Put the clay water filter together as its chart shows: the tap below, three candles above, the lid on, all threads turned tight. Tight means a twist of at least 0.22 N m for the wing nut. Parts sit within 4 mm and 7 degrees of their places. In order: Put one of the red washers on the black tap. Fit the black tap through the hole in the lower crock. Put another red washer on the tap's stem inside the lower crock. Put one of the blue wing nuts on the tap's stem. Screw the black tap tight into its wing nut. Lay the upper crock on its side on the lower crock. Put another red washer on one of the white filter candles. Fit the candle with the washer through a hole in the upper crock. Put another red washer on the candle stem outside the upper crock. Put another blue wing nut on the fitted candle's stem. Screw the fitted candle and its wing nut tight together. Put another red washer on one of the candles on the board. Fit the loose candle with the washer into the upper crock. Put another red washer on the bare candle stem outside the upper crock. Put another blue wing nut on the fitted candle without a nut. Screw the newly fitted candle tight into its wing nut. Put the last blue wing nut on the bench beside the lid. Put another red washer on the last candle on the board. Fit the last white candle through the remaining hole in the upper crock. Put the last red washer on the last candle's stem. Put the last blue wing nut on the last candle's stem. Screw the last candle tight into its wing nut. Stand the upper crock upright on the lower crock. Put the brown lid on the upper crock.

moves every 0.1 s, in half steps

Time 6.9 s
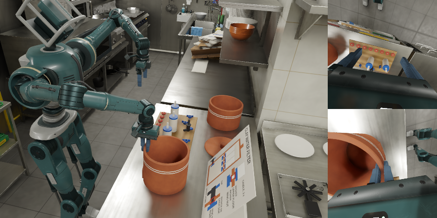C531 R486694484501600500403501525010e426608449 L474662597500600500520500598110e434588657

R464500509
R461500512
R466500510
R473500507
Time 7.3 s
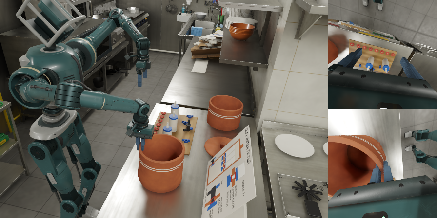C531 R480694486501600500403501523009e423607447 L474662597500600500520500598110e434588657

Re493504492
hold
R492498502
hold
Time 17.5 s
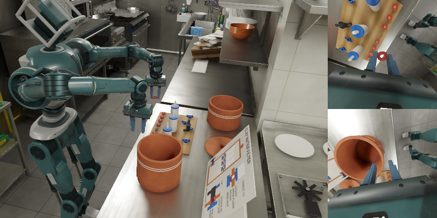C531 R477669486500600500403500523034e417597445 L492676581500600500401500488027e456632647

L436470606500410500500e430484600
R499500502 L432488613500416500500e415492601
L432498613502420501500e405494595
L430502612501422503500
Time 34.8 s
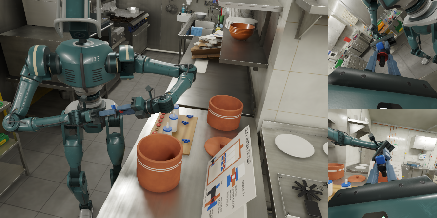C531 R451657506591467477465466413020e327687519 L453655505408531523538582543029e534632562

hold
hold
hold
hold
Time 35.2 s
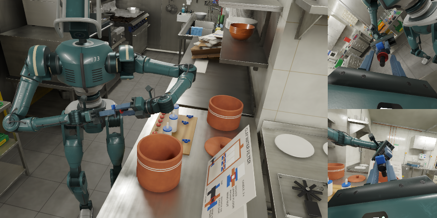C531 R451657506591467477465466412020e327687519 L453655505408531523538582543046e534632562

L524492495
L548484489500500500495
L566476486
L573474490499496495500
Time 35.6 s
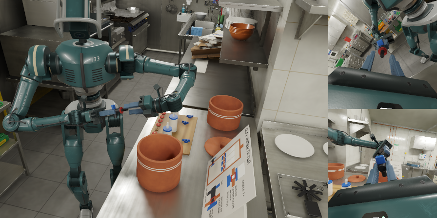C531 R451657506591467477465466412020e327687519 L464651503408532522538582543041e534631564

L579476511496486475500
L576484540499480458500
L560500572513488454500
L540520590527502462500
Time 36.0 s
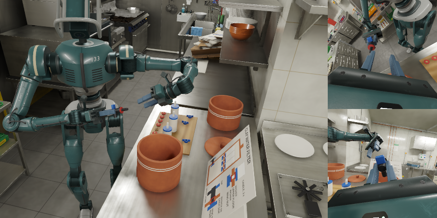C531 R451657506591467477465466413020e327687519 L477649511417553514553570549041e536628577

L508544590527530478500
L481564584519554495500
L468586574506564506500e498510464
Re499496497 L472602567492564507500e497510466
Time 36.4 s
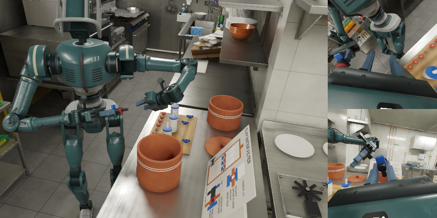C531 R451657506591467477465466412020e327687520 L476662529431557545572559536041e536629576

L485612561485560498500
L501618554486558485500
L518616545490554469500
L531608539496550456500
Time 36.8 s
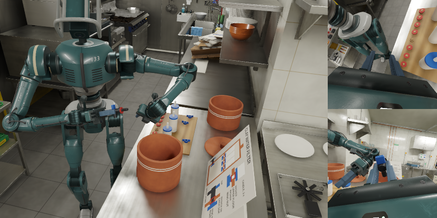C531 R451657506591467477465466412020e327686519 L476690542467568565587549493041e535633569

L540596530501546450500e482522439
L546584525506544446500e475522428
L544574519509540445500
L540564514509534449500
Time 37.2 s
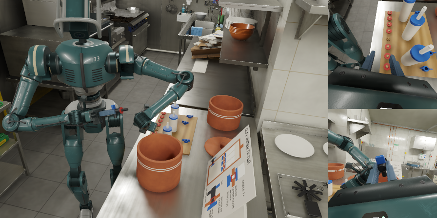C531 R451657506591467476465466412020e327686519 L484706546511569571593518468041e530639554

L532548509507526460500e469522442
L522532506504518473500e475508455
L512516503e485500475
L504506500500502496500
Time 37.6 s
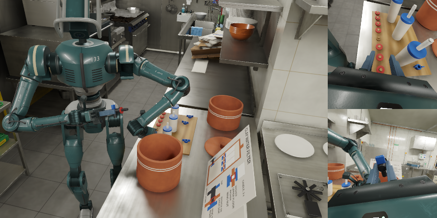C531 R451657506591467477465466412020e327686519 L489714548535561571590500456041e525642545

hold
hold
hold
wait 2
L500516507
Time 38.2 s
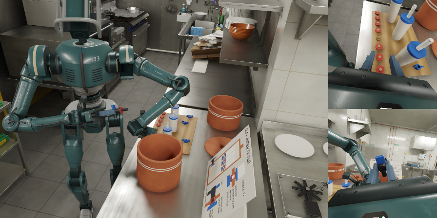C531 R451657506591467477465466412020e327686519 L490714548535561571590500456041e525642544

L502532513
L504544516
L505548519
L506540517
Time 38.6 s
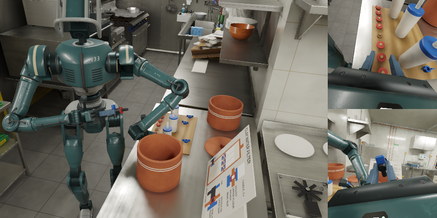C531 R451657506591467477465466412020e327686519 L490723552535561571590500456041e524646545

L506528513
L503516506
hold
hold
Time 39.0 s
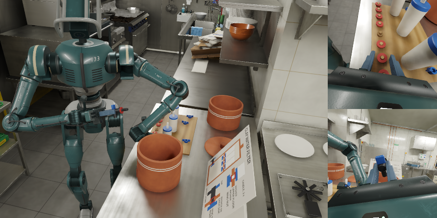C531 R451657506591467477465466412020e327686519 L491726553535561571590500456041e524647545

L500500500500500500460
hold
hold
hold
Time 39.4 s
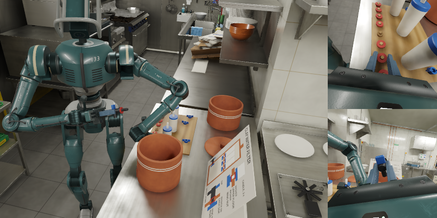C531 R451657506591467477465466412020e327686519 L491726553535561571590500456027e524647545

hold
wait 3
R498500496483506506500 L498478499
R495504493460514513500 L496456500498496496500
R492510490436520523500 L484440504487482486500
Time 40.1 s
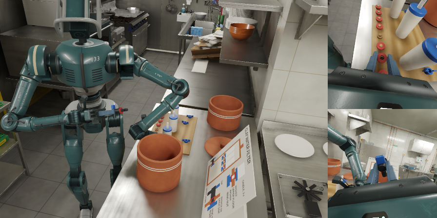C531 R451657505592468477464458417020e326684517 L491723553535562571590499456027e525645546

R489514487418526529500 L471432506477464472500
R487522483407528532500e479448460 L462422501466446459500
R487528483402526533500 L458416496460432449500
R487534483401526535500 L459418487460424446500e513456514
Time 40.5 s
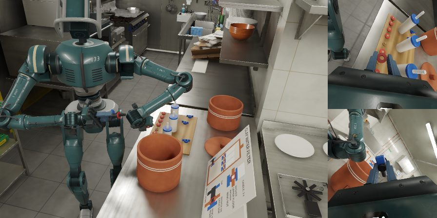C531 R449661502594473477466412466020e322674509 L484708553528568567595472488027e529638551

R487538483401524535500 L462422478463422448500e508456507
R487542483399522534500 L468426467465418449500e506458506
R488548481397520533500 L471430462468416451500
R488554481397518533500e494480490 L474432462471414455500
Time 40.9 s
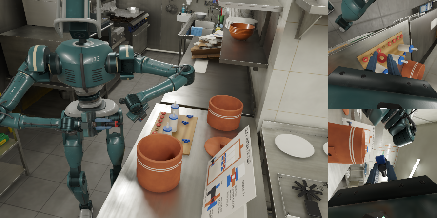C531 R445671498596481478494413549020e319668506 L476689547516579560560444557027e530629553

R487558483398516531500e495482493 L478436459472412456500
R486562485398514531500e498492496 L481440457476408458500
R487568483397514533500e497500501 L483446453479406460500
R487574483397512533500e501504503 L488452449483406462500
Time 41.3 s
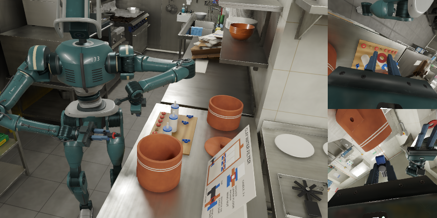C531 R443684494597488479517473595020e318666505 L472676538503586551492449586027e531622555

R488578484398508531500e504510505 L491458444484406463500
R488584484396506532500e508516507 L497464438487404467500
R487586483397506530500e511520509 L500470433490402469500
R488588484400504528500e516522509 L505478431495402474500
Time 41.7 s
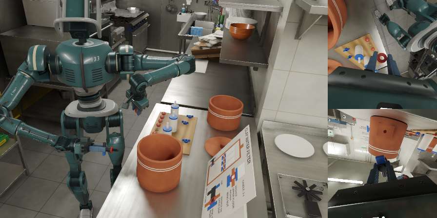C531 R440701491598495481519550584020e320669506 L471668525492591541427467559027e530616555

R493588484409502528500e520526509 L509486429496402475500
R515562486438502519500e532526505 L513494426500400477500
R539534485466500510500 L516500426502400480500
R552512486486500504500 L519508428505400484500
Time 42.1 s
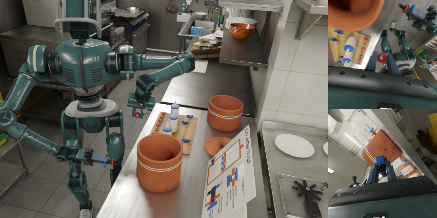C531 R443715488598500482510586550020e327674507 L473666509480593530402481493027e529614554

R550504490 L524516428506398485500
R531500495 L527526430511400490500e497498494
L530532429513400494500
L533540431515406495500
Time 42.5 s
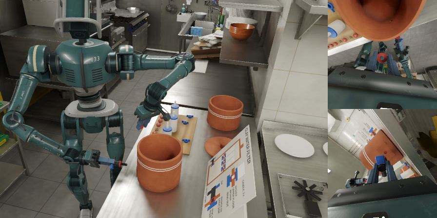C531 R450716486598500481510587549020e333676507 L479671493468593518433491426027e529615552

L535546440514414496500
L531544451513432498500
L525532466509452501500
L513518482504476500500
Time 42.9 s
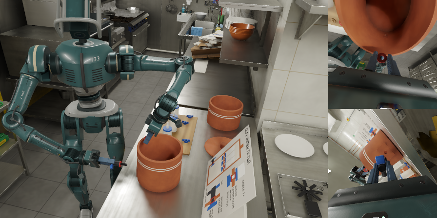C531 R450716486598500481510587549020e333676507 L485679482462592509478500402027e528618549

hold
hold
hold
hold
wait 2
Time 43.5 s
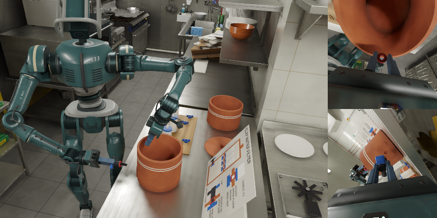C531 R450716486598500481510587549020e333676507 L486680482462592508481501402027e528618549

R514504496500492500500 L497520501500496500500
R529510494500486500500 L495540501500494500500
R537512492500482500500 L495556501500492500500
R536512491500482500500 L493562500500490500500
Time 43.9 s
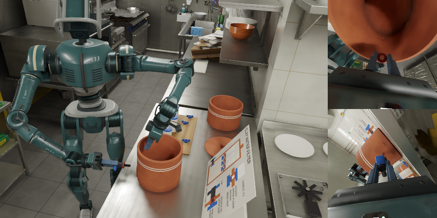C531 R454717485599500488506586550020e341673504 L485686482462592507484501401027e528621549

R533508491500486500500 L492564502500490500500e499514495
R531506495500490500500 L492564502498490499500
R518504497500494500500 L492562502498490499500
R505500499 L494560503500490500500
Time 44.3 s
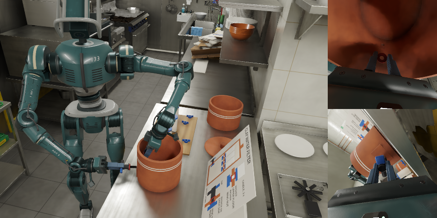C531 R461719484600499498501586550020e351670502 L483701482461592503492500400027e528624548

L495552501500492500500
L496542500500494500500
R500500500 L497524501
hold
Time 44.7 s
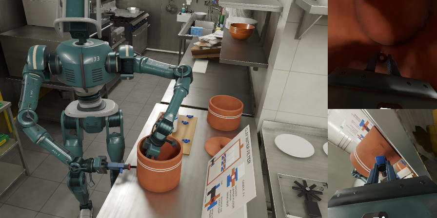C531 R461718484600499498501586550020e351670502 L482710482461592502497501400027e527628546

hold
hold
hold
R504500500
R509500501
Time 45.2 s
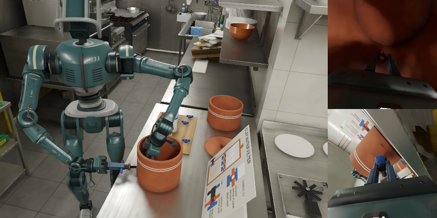C531 R461719484600499498501586550020e351670502 L482710483461592502497500400027e527628546

R512500500
R510500499
R512500500
R512500500
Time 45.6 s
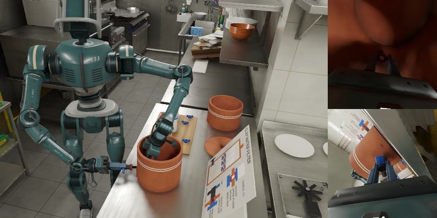C531 R463719484600499498501586550020e354671503 L482710483461592502497500400027e527628546

R511500502
R509500501
R512500500
R512500500
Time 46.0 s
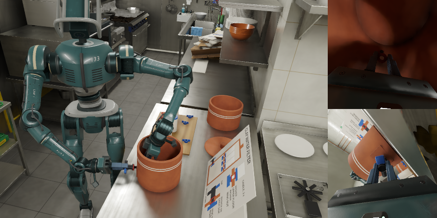C531 R466719484600499498502586550020e356671503 L482710483461592502497500400027e527628546

R512500500
R509500501
R509500501
R512500500
